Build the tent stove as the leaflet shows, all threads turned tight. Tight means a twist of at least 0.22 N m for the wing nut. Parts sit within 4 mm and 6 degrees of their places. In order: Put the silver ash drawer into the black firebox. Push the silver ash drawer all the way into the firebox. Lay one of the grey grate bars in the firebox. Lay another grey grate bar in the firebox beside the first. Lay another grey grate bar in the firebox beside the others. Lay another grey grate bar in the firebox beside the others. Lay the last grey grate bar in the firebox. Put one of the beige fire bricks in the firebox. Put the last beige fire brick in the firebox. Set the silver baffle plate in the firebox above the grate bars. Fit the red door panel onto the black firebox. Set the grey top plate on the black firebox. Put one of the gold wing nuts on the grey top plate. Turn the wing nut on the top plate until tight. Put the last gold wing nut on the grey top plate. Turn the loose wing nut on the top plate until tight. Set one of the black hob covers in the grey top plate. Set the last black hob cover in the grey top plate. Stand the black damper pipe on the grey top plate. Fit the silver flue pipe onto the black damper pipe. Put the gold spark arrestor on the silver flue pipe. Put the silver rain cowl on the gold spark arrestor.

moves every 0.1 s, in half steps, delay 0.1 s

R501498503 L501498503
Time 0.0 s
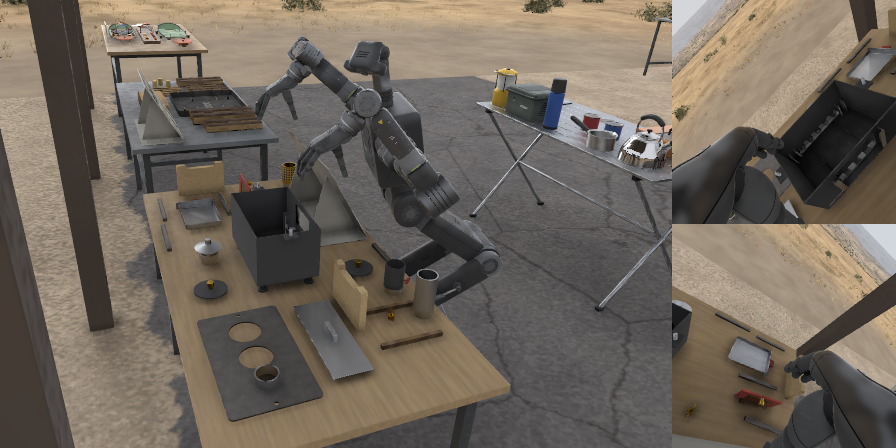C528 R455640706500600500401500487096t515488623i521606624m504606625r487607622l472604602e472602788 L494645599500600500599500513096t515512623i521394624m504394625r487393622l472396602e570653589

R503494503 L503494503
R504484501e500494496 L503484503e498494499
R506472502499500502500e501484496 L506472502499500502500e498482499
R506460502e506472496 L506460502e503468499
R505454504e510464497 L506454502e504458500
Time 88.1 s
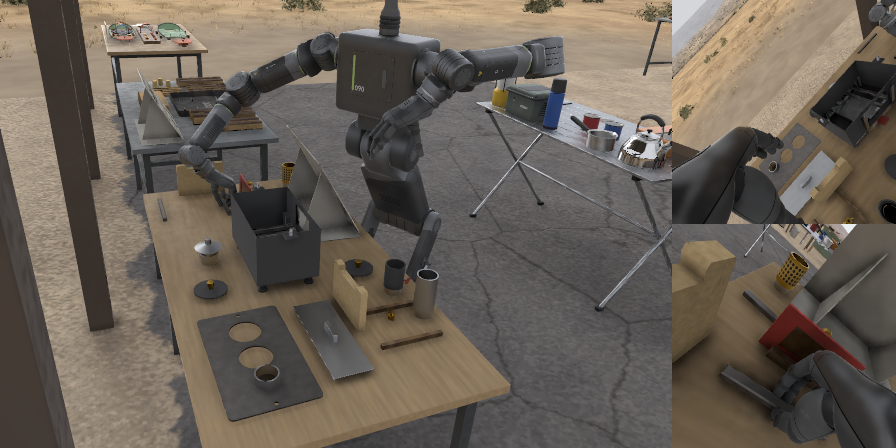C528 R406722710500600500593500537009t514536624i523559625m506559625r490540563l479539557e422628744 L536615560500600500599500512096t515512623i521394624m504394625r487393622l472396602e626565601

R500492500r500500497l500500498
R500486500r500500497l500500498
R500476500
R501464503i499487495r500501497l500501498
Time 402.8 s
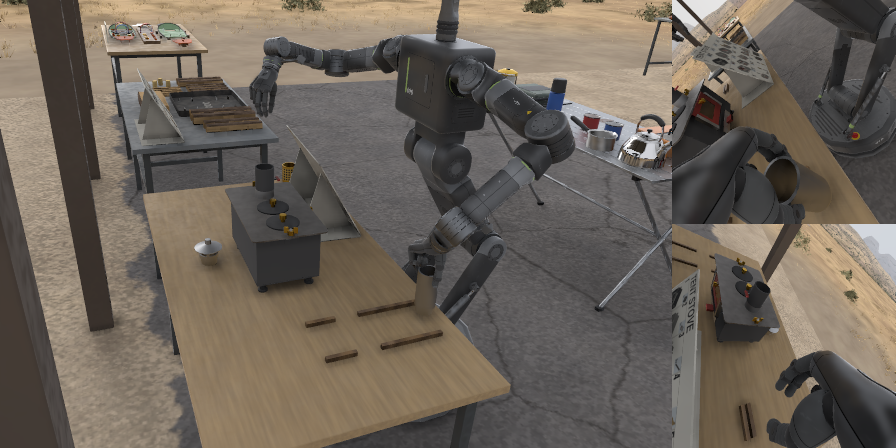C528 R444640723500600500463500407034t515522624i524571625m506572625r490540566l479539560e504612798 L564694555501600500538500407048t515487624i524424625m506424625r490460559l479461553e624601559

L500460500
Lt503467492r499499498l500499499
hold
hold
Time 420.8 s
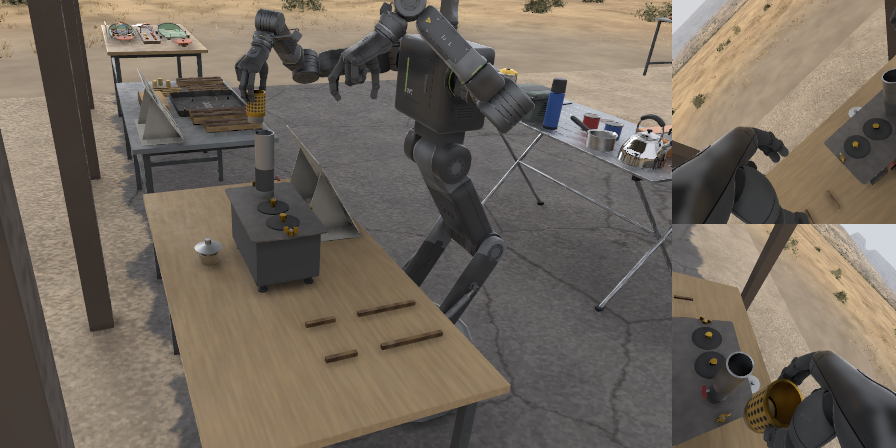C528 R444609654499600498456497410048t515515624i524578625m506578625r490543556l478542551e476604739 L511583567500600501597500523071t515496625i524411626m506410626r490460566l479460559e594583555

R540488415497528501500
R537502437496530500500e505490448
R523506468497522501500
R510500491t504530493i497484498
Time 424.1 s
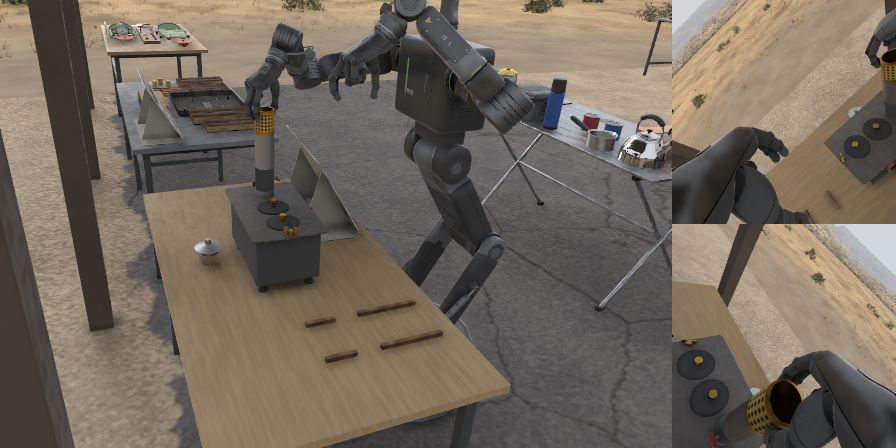C528 R451617636498600496439495421054t515512624i524581626m506581626r490543556l478542551e477606727 L511583567500600501597500523071t515496625i524411626m506410626r490460566l479460559e594583555

Rt500491500i500508500m500508500r500499503l500499503
Rt500494500r500498507l501498506
Rr500499504l500499504
R501492503
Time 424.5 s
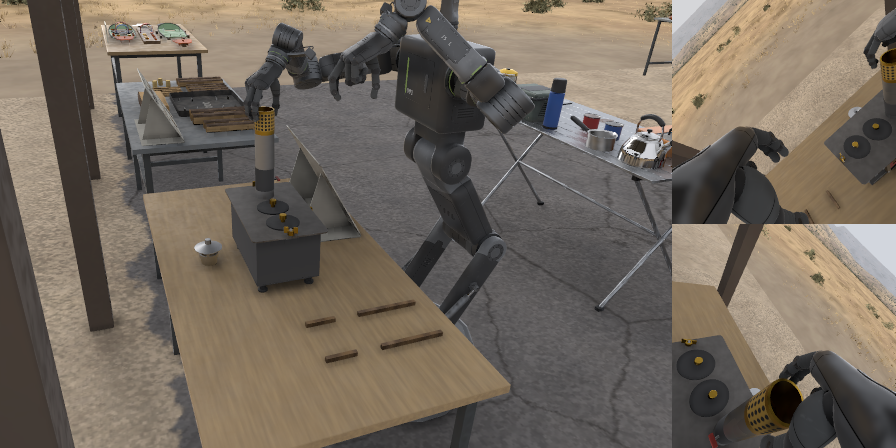C528 R452617636498600495439495421070t514504624i524589626m506588626r490541560l478540554e477606727 L511583567500600501597500523071t515496625i524411626m506410626r490460566l479460559e594583555

R501478503r500500502l500500502
R501460503
R501448503r500500502l501500502
R503440503r500500502
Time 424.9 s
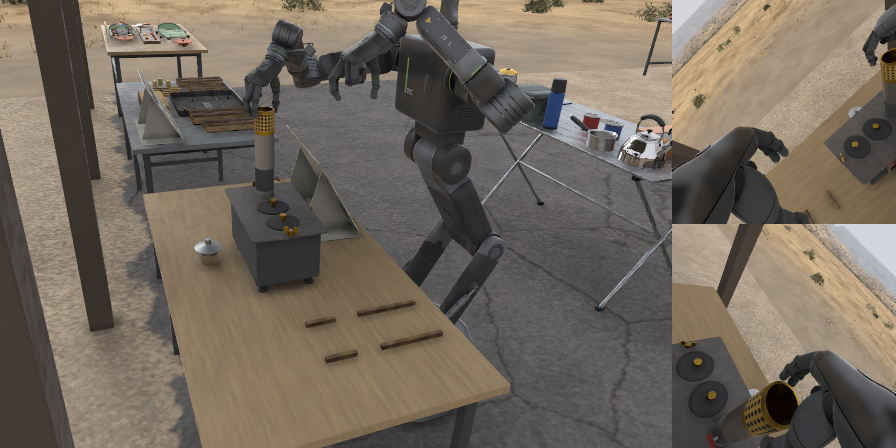C528 R451614636497600495439495421071t514504624i524589626m506589626r490541564l478540558e477604726 L511583567500600501597500523071t515496625i524411626m506410626r490460566l479460559e594583555

R501430503
R500428504
R501428503r500499501
R503446503
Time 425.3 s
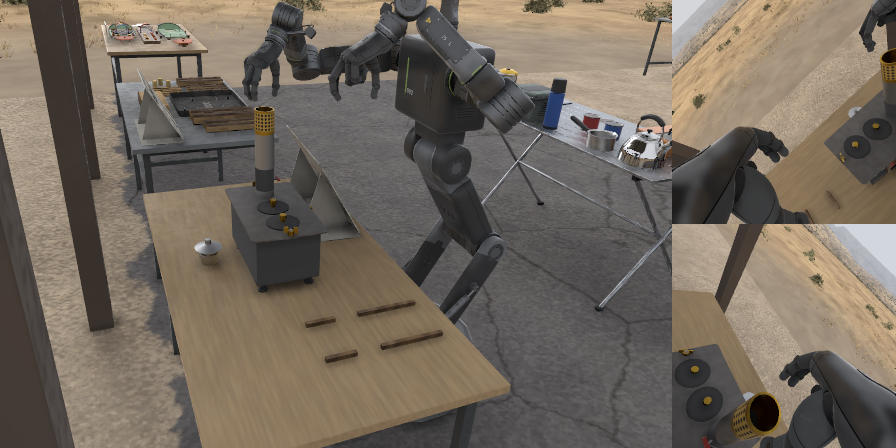C528 R451601636498600495439495421071t514504624i524589626m506589626r490541565l479540559e476597723 L511583567500600501597500523071t515496625i524411626m506410626r490460566l479460559e594583555

R503468503
hold
hold
hold
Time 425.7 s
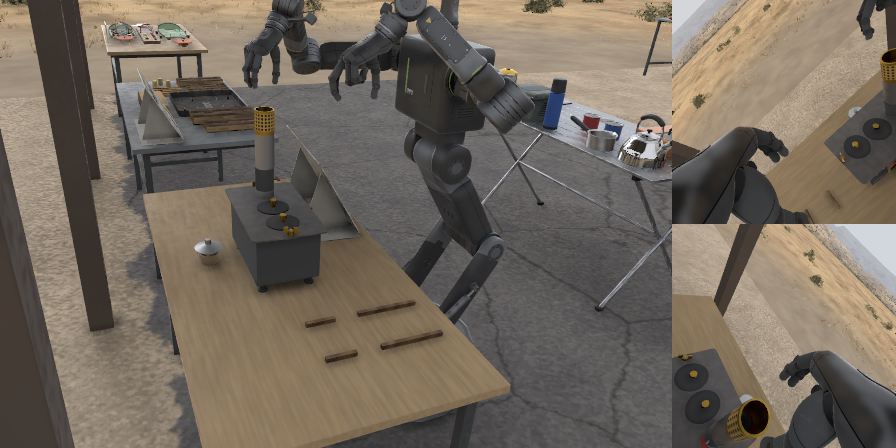C528 R452595636498600495439495421071t514504624i524590626m506589626r490540566l479540559e476592721 L511583567500600501597500523071t515496625i524411626m506410626r490460566l479460559e594583555

hold
B500500499
R501498503 B502501492
B505501480
B508502465
B511502451
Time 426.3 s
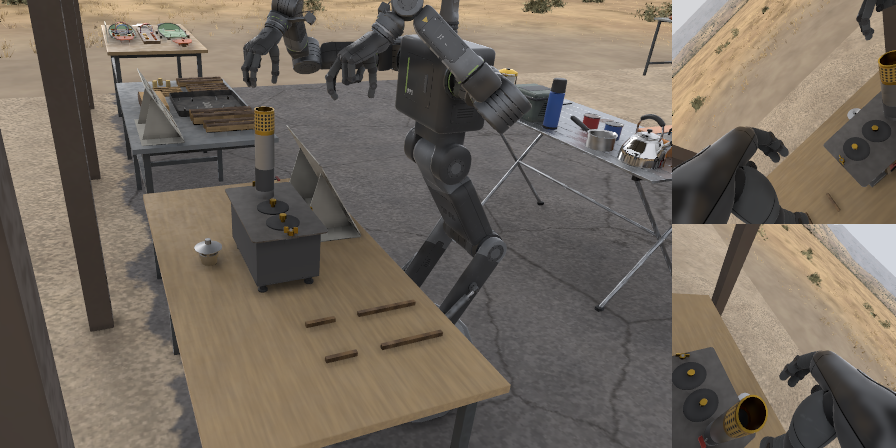C528 R450594638497600495437495423071t515504624i524590626m506589626r490540566l479540559e477592723 L508583568500600501598500520071t515496625i524411626m506410626r490460566l479460559e590583554

B514503438
B516503431
B517504425
B517504423
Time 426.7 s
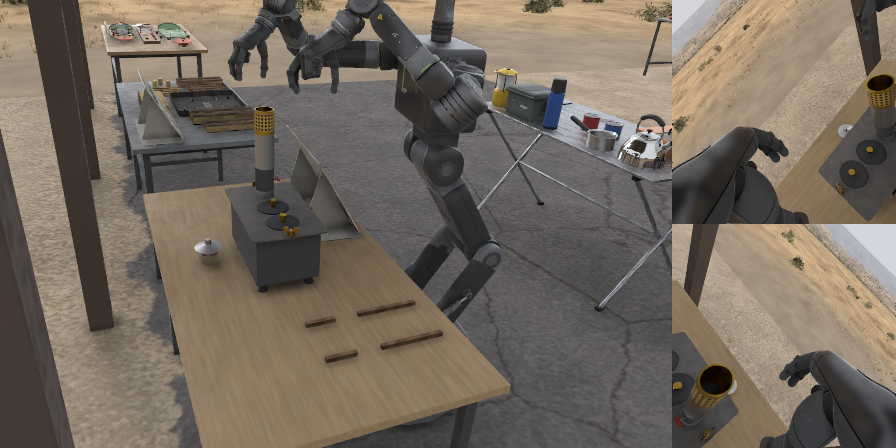C528 R438595657497600496425495434071t515504624i524590626m506589626r490540566l479540559e479592737 L484583579500600501600500504071t515496625i524411626m506410626r490460566l479460559e563583552

B516503425
B516503430
B514503437
B512503447
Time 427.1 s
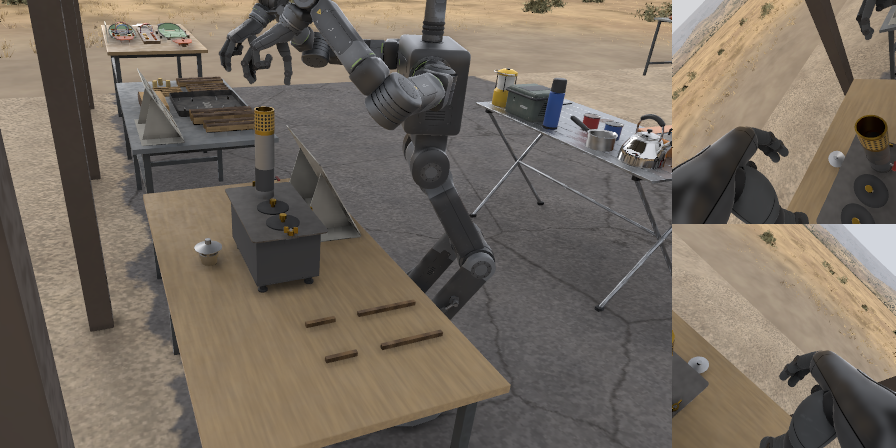C528 R429595684496600497413495452071t515504624i524590626m506589626r490540566l479540559e486592754 L457583598501600501598499483071t515496625i524411626m506410626r490460566l479460559e528583555

B509502458
B506501474
B502500489
hold
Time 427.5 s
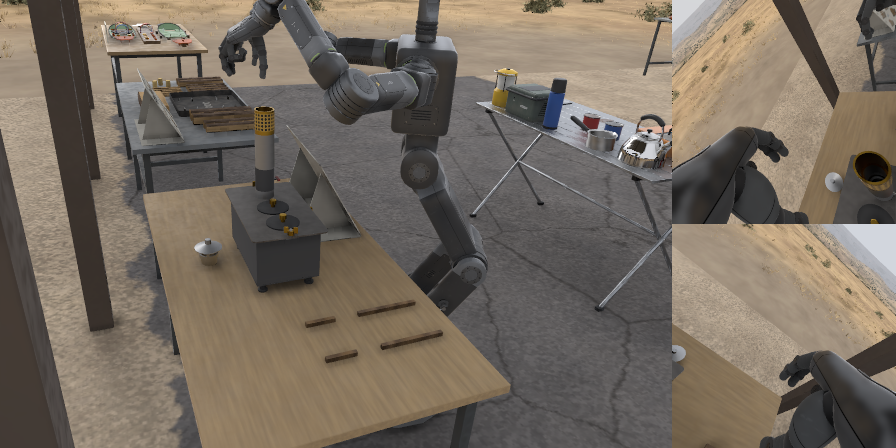C528 R426595701496600497407495463071t515504624i524590626m506589626r490540566l479540559e491592763 L443583612501600500595499470071t515496625i524411626m506410626r490460566l479460559e508583560

hold
hold
hold
hold
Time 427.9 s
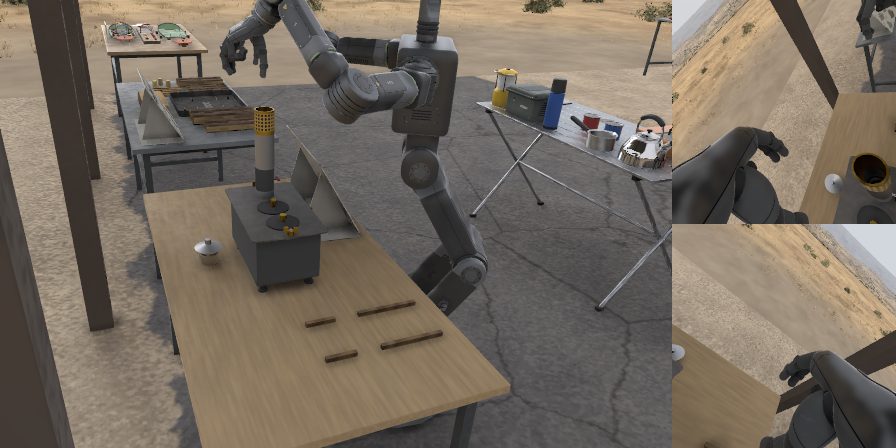C528 R427594702495600497407495463071t515504624i524590626m506589626r490540566l479540559e491592763 L443583612500600501595500470071t515496625i524411626m506410626r490460566l479460559e508583560

hold
hold
hold
hold
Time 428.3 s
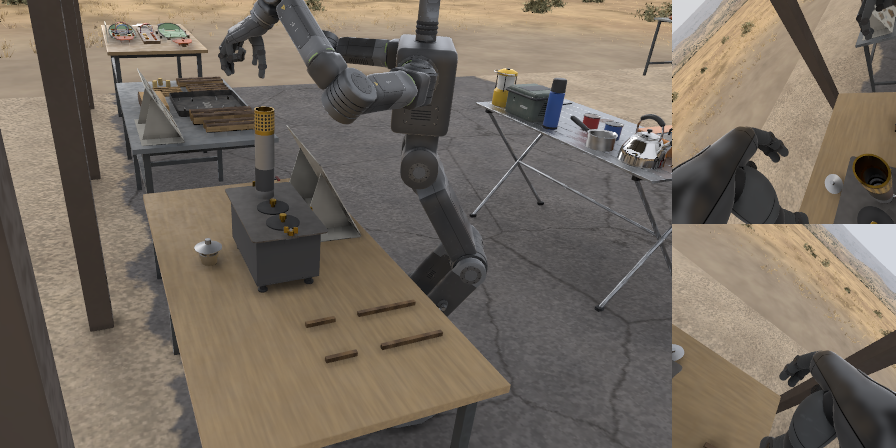C528 R426595702496600497407495463071t515504624i524590626m506589626r490540566l479540559e491592763 L443583612501600500595499470071t515496625i524411626m506410626r490460566l479460559e508583560

hold
R520508538500496500500 L489532500500508500500t500498500i500501500m500503500
R536516572501492498500 L477568498500516500500t500493500i500507500m500508500
R550524603501490498500t500501500 L471598497500522500500t500489500i500510500m500512500
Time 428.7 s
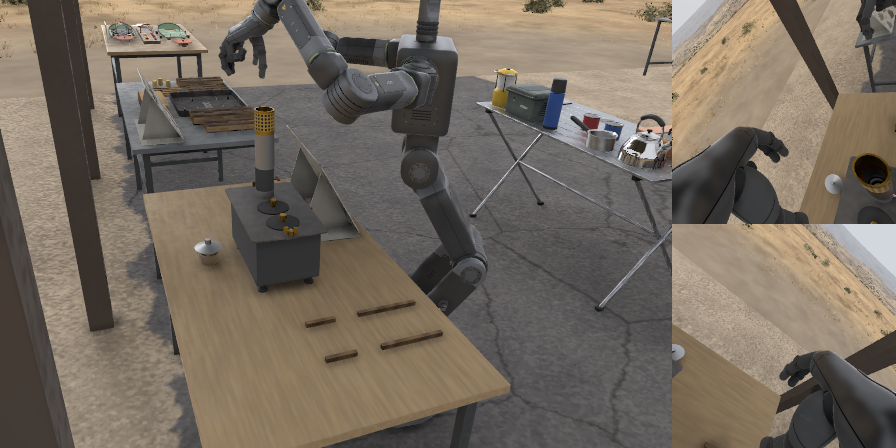C528 R427595703496600497407495462071t515504624i524590626m506589626r490540566l479540559e492593764 L442585612500600501595500469070t515496625i524411626m506411626r490460566l479460559e508584560

R554524605501490498500 L470600499499522502500t500490500i500510500m500512500
R556526610501490498500 L469606497499522502500t500490500i500511500m500511500
R556526605501490498500 L469606497499522502500t500491500i500505500m500506500
R554526605501490498500 L470608499500520500500t500497500i500506500m500504500
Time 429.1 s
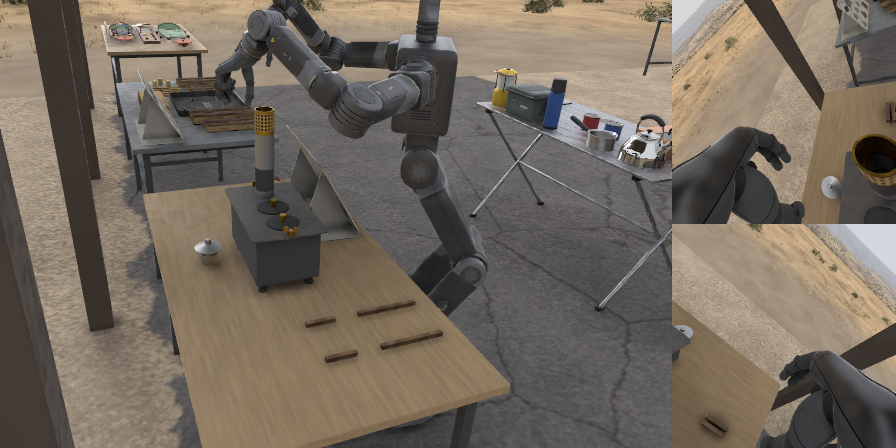C528 R437600723496600498410496457070t515504624i524590626m506589626r490540566l479540559e501601782 L436604611500600500589500455044t515484625i524424626m506426626r490460566l479460559e512591557

R554526605503490497500 L471606502500518500500t500496500
R554526609503488497500 L471608502499514502500t500497499i500504499m500503499e502526501
R554526609501488496500 L473606503499512502500t501488498i500507499m500506498r500500498l500500498e499524504
R555526607501490498500 L475606503499510502500t500499500i501500500m500499500r499500500l500501500
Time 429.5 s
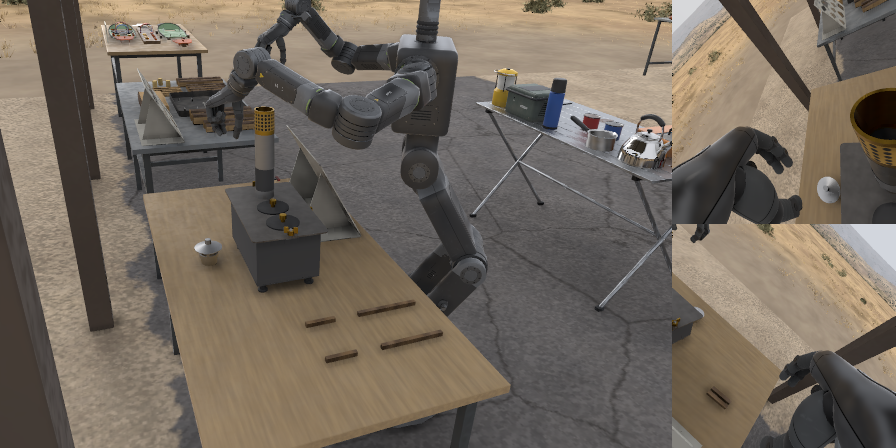C528 R447606744498600499413497450070t515504624i524590626m506589626r490540566l479540559e514607796 L430626611501600500583499444033t515478625i524430626m506430625r490460566l479460559e513597557

R555526607501490498500 L474606505500508500500i500498500r500500501
R555528607501490498500 L473610503m500497501r500500501l500500501
R552526604501488498500 L473606503501504503500
R550524599501490498500 L474608501
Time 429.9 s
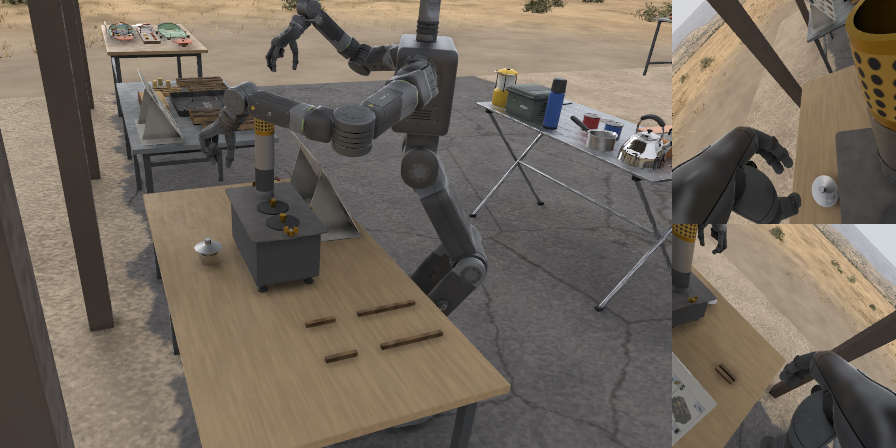C528 R457611764499600499417498444070t515504624i524590626m506589626r490540566l479540559e531609808 L424647611501600500580499440031t515476624i524430625m506430625r490460566l479461559e510604560

R543520583501492498500 L475606503
R528512554 L474608501
R513504522503498499500 L474606501e477540532
Re503494503 L474608501e475542537
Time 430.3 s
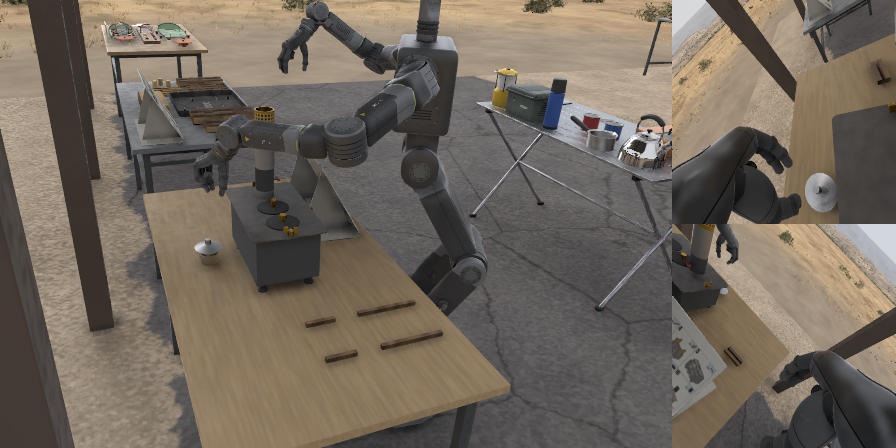C528 R465615781499600499420499440070t515504624i524590626m506589626r490540566l479540559e545609814 L419668612500600500579500439032t515477625i524430625m506430625r490460566l478461560e507612564

L474604501e475544542
R501496498500500500500 L478598500e476546544
R503498499 L481582499
L489548500
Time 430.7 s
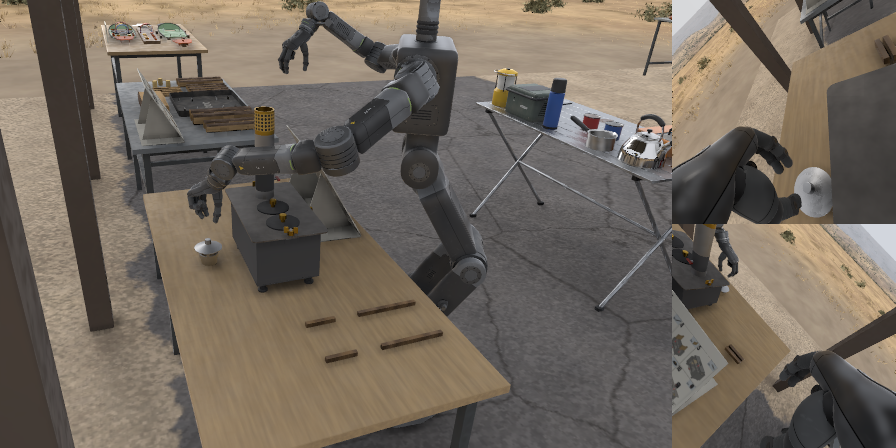C528 R464615781500600500420500439070t515504624i524590626m506589626r490540566l479540559e546608814 L413689612500600500579500439032t515477625i524430625m506430625r490460566l478461560e502621572

L497518501
hold
hold
hold
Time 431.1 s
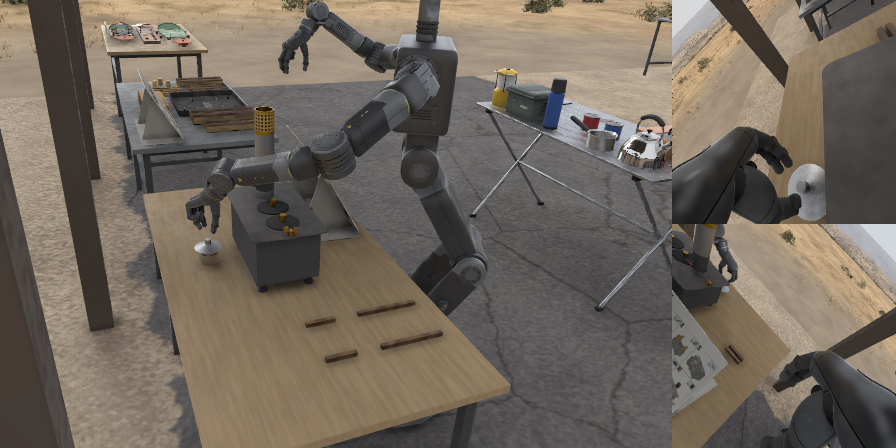C528 R465615781500600500421500439070t515504624i524590626m506589626r490540566l479540559e546608814 L412696612500600500579500439032t515477625i524430625m506430625r490460566l478461560e501624576

hold
hold
R501498498 L502496501
hold
hold
